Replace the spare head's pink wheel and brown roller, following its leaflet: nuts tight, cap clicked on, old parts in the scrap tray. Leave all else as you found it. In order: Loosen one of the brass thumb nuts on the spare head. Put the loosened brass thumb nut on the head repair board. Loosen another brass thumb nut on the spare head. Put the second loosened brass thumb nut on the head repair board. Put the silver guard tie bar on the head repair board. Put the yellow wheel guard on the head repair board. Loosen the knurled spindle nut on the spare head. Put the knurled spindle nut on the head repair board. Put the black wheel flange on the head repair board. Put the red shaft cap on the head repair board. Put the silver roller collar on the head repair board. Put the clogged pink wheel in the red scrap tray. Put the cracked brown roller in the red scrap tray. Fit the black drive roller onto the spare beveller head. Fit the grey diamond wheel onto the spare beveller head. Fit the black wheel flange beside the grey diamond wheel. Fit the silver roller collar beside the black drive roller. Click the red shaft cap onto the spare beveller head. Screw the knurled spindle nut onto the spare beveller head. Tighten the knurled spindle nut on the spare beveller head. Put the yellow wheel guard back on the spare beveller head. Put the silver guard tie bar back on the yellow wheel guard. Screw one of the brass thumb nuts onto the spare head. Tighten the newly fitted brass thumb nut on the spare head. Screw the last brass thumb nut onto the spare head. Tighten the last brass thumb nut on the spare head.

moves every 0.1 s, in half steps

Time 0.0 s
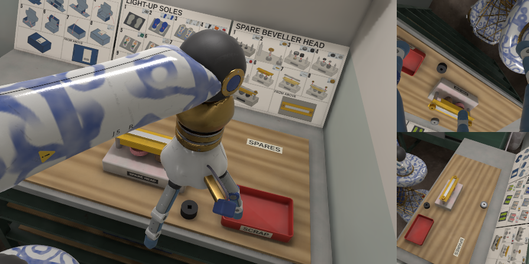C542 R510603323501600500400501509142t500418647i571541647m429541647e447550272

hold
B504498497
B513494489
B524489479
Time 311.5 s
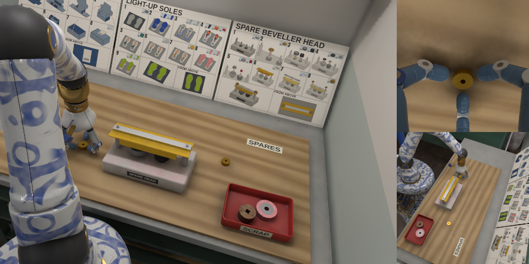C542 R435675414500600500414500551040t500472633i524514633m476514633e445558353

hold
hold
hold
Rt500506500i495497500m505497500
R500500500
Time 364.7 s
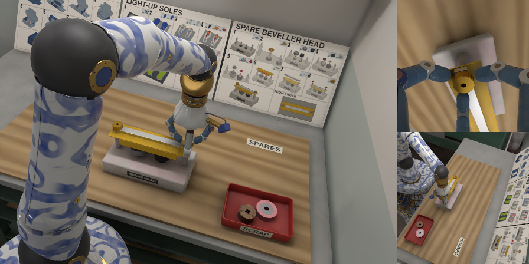C542 R511645396500600500413500451035t500474632i522513633m478513632e472550332

R500500500500458500500i496497500m504497500
R500500500t500503500i496498500m504498500
R500500500500496500500t500501499i496498498m504498498
Rt500508494i486492490m513493490
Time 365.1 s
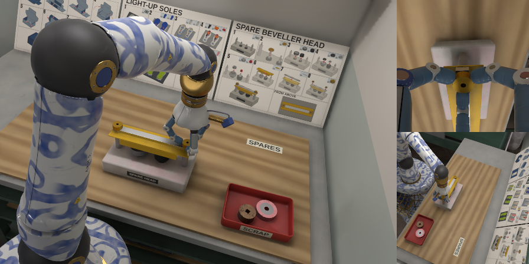C542 R511645396500600500429500430023t500481632i517509633m483510633e472550332

Rt500515490i479488482m521488482
R500498500500510500500
R500498500500526500500t500512492i481489484m519490485
R500498500500554500500t500509495i485492489m514492490
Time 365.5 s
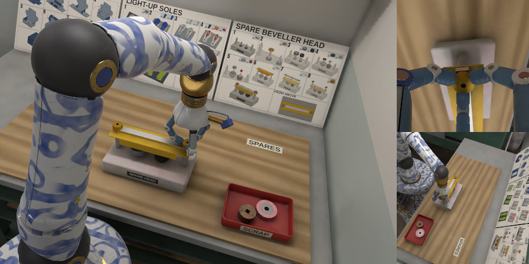C542 R511645396500600500425500433020t500482631i516508632m485509631e472550332

R500498500500586500500t500506497i489495493m510494494
R500498500500608500500t500505497
R500498500500616500500m510494493
R500498500500620500500t500506496i488495492
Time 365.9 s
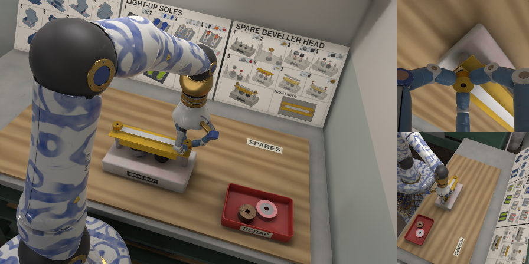C542 R511645396500600500400500492020t500482631i516508632m485509632e471550332

R500498500500620500500
R500498500500622500500t500505497i489495493m509494494
R500498500500622500500
R500498500502620501500i490496494m508495494
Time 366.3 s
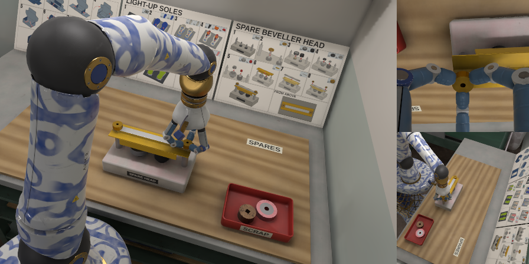C542 R511645396501600500430500572020t500482631i516508632m485508632e470550333

R500498500502620501500
R500498500500620500500t500505497
R500498500499620502500
R500498500500620500500
